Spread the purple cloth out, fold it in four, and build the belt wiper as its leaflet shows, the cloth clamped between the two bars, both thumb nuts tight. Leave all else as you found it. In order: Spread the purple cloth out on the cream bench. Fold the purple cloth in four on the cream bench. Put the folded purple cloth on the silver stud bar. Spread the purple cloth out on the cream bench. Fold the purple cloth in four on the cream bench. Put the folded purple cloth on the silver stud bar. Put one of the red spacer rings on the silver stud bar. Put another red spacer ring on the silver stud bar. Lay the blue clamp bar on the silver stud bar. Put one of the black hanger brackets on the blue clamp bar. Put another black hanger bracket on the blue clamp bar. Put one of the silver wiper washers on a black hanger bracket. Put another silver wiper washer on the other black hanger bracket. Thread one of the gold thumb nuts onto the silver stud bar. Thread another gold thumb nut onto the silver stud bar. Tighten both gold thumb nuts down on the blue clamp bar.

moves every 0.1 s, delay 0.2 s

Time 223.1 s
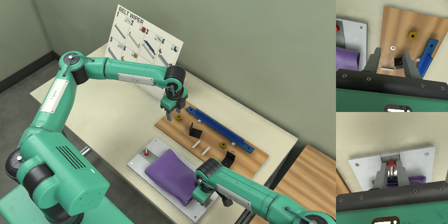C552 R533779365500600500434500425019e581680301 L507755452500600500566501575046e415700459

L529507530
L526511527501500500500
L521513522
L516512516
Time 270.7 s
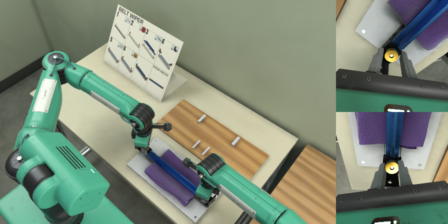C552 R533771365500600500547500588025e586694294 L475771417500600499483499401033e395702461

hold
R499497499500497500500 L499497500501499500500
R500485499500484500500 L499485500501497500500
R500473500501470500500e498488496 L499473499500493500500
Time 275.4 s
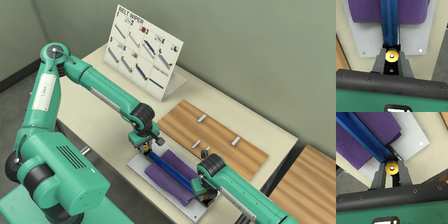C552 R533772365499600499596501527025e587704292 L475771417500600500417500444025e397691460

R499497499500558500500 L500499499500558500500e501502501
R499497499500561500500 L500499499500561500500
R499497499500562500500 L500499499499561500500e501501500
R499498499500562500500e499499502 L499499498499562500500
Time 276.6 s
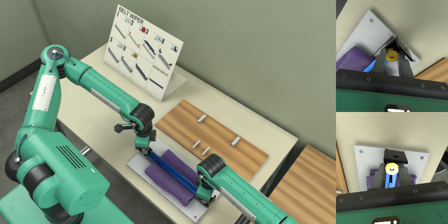C552 R533772365500600499439500421025e587705292 L475771417500600500534500594025e396693460

R498497500500562501500e500499500 L500499498499562500500
R498497500500562500500 L499499498499562500500e501502500
R498497500500562500500 L499499498500562500500
R499498500501562500500 L500499498500562501500
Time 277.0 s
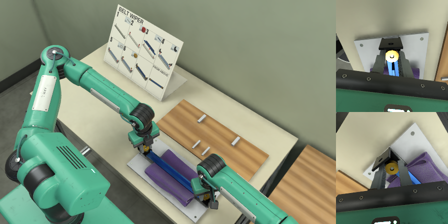C552 R533772365500600499400500498025e587704292 L475771417500600500594500533025e396694460

R499498499501563500500 L500499498500562501500e504503500
R499497499501563500500 L500499498499562501500
R499497500501562500500e500500500 L499499498499562500500e500501500
R499497500500563501500 L499499498499563500500
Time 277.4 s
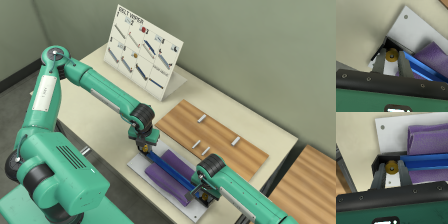C552 R533772365500600499443501582025e587705292 L475771417500600501580500440025e396695460

R499498500501561500500 L499499498499561500500
R499498499501555500500e500500499 L499499498499555500500e500500500
R499497499500546501500 L499499498499546500500
R499497499500527501500 L499499498499527500500
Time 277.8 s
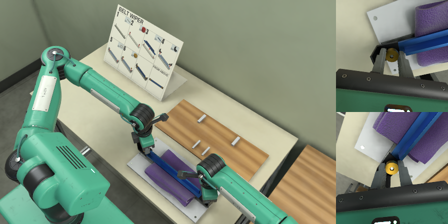C552 R533772365500600500515500599025e587706292 L475771417500600500516500401025e396695460

R499497499500511500510 L499499498500511500510
R499497499500502500508 L499499498500502500508
hold
L500499500
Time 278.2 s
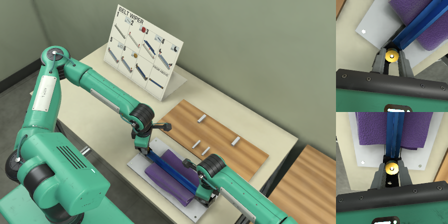C552 R533772365500600500547500588035e587705292 L475771417500600500483501402035e396695460

R499498500500497500500 L500497500
R499486500500485500500 L500485500500497500500
R500473499501471500500 L499473500500492500500
R500473499501462500500 L499473499500483500500
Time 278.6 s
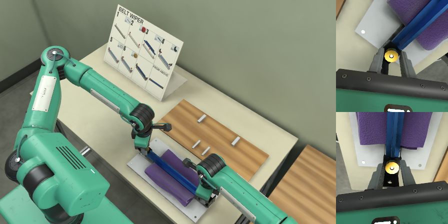C552 R533771365500600499544501590033e587704292 L475770417500600500483500401033e396694460

R499483499500459499500e500491500 L499483499500473500500
R499493500500452499500e499494503 L500492500500459500500
R500498500500445500500 L500497500500447500500e501493499
R500499499500441500500 L499499499500442500500
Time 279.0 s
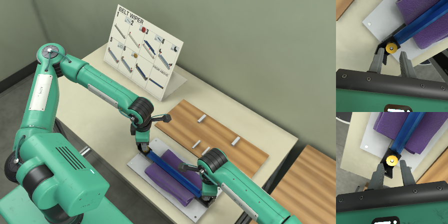C552 R533762365500600500481500598033e587700291 L475761417500600500522500402033e394690459

R500499498500441500500 L499499499500441500500
R499499499501441499500 L499500499500441500500e502495499
R499499500501441500500 L499500500500441500500
R499499499500441500500 L500499499500441500500
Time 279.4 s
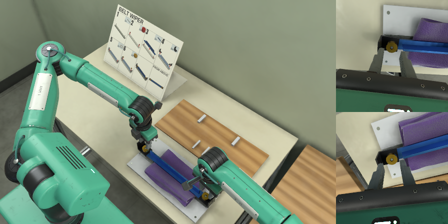C552 R533762365500600500414500551033e587702291 L475761417500600500587500451033e395688459

R500500499500441500500e500502501 L499499499500440500500e502495498
R499499500501441499500 L499499499501440500500
R499499499501441499500 L499499499501441500500
R499499499500441500500 L499499499500442500500e501494499
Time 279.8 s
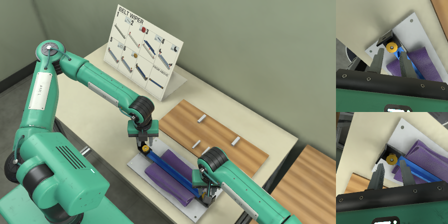C552 R533762365500600500405500469033e587703291 L475761417500600500594500534033e395686458

R500500499500440500500 L499499500500441499500
R500499500500441500500 L500499500501441499500
R499499499500441500500e500500501 L499500499501441500500e503494498
R499499499500441500500 L499499499500441500500
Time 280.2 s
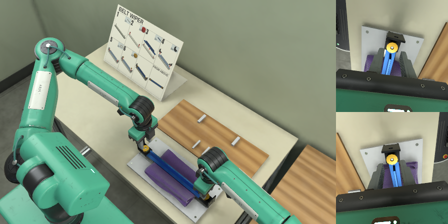C552 R533762365500600500451500413033e587704291 L475761417500600500547500588033e395684458

R499499499501441500500 L499499499500441500500e501492498
R499499499501441499500 L499499499500441500500
R500499499500441499500 L500499500501441500500
R499500499500440500500e500501502 L500499500501440500500e504492497
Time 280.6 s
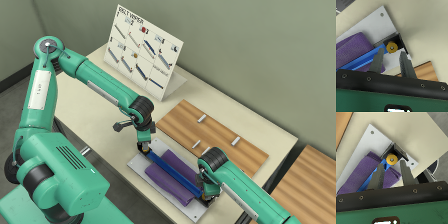C552 R533762365499600500532500405033e587704291 L474761417500600499465501594033e396681457

R499500500500440500500 L499499499501440500500
R500499499500441500500 L499499499500441500500
R499500499500443499500 L499500499500443500500e502493498
R499504500501453499500 L499504500500449500500
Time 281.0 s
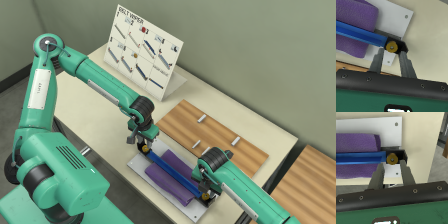C552 R533762365500600500593500462033e587705291 L475761417500600500406500535033e396678456

R499510500501465500500 L499510499501456500500
R499520499500479500500 L499520499501460500500
R499526499500488500500 L500527499500465500500e511508502
R499519499 L499520499500478500500
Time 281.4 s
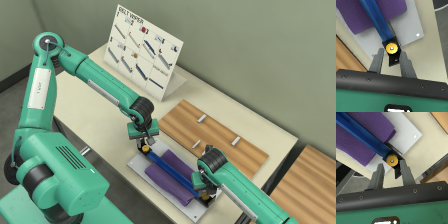C552 R533765365499600500597500523033e587708291 L474764417500600500406500466033e398677456

R500507499500499500467 L499507499500491500467
L499499499
R499499499
hold
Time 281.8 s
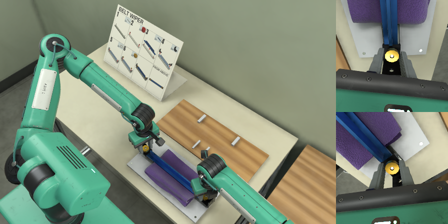C552 R533772365499600500596501529025e587711291 L475771417500600499419499442025e400678456

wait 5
L498498500
hold
hold
R499499499500518500500e500497501 L499498499500518499500
R499499499500537500500 L499498499500537499500
R499499499500551500500 L499498499500551500500e500505502
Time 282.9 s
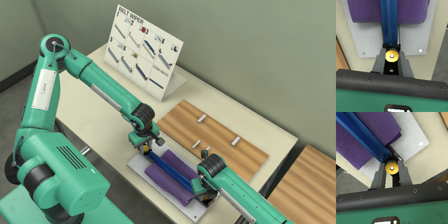C552 R533772365499600500596501527025e587711291 L475771417500600499418499443025e400679456

R499499499500557500500 L499498499500557500500
R499499499499561500500 L498498499500561500500e499505502
R499499499500563501500 L498498499500562500500
R499499499500563501500e500502499 L498498499499563500500e498505501
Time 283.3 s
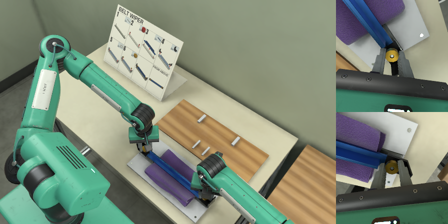C552 R533772365500600499584500446025e587711292 L475771417500600500403500524025e400681457

R499499499500562500500 L499498499499563500500
R499499499501563500500 L499498499499563500500
R499499499501563500500e500502499 L498498499499562500500e499505501
R498499499500563500500 L498498498499563501500
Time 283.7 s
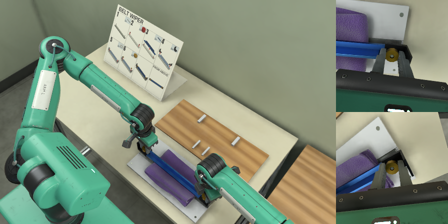C552 R533772365500600499523499403025e587712292 L475771417500600501448500585025e399683458

R499499499500562500500 L499498498499563501500
R499499499500562500500 L499498499499562500500e499505501
R499499500500562500500e500501501 L499498499499562500500
R499499500500562500500 L499498499499562500500
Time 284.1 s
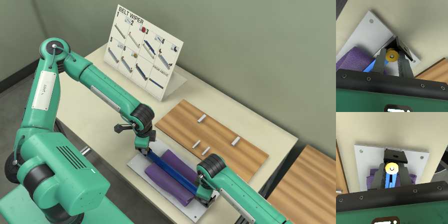C552 R533772365500600499430499429025e587713291 L474771417500600500544500590025e398685458

R499499500500562500500 L499498499499562500500
R499499500500562500500e500503500 L499498499500561500500e501502500
R499499500501562500500 L499498499500562500500
R499499500501562500500 L499498499500562501500
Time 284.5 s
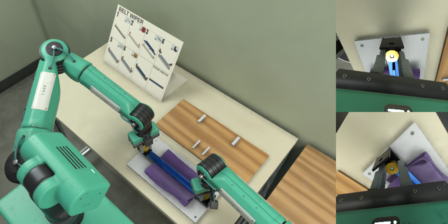C552 R533772365500600499400500509025e587714291 L474771417501600500597499523025e397686459

R499499500501563500500e500502499 L499499499500562501500e501504501
R500499500501563500500 L499498498499562501500
R500499500501562500500 L499498498499563501500
R500499500501562500500e500503499 L499498499499562501500e500503501
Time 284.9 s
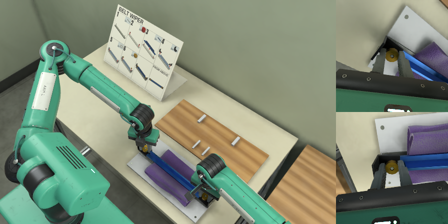C552 R533772365500600499435501576025e587715291 L475771417500600500586500449025e397688459

R499499499501561500500 L499498499499561501500
R499499499501555500500 L499498498499556500500
R500499499500545500500 L499498499499545500500e500501500
R500499499500527500500 L499498499499527500500
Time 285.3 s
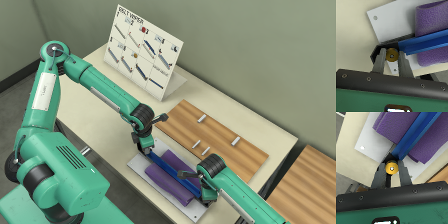C552 R533772365500600500524500597025e587716291 L474771417500600500507500400025e397689459

R500499499500511500510 L499498499500511500510
R499499499500502500508 L499498499500502500508
hold
hold
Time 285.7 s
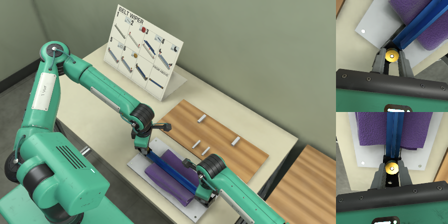C552 R533772365500600500547500588035e587717291 L474771417500600500483500402034e397689459

R500497499500497500500 L499498499
R500485499500484500500 L500485499500497500500
R500473499500470500500e501482501 L500473499500492500500
R499473499501462500500 L499474500500483500500
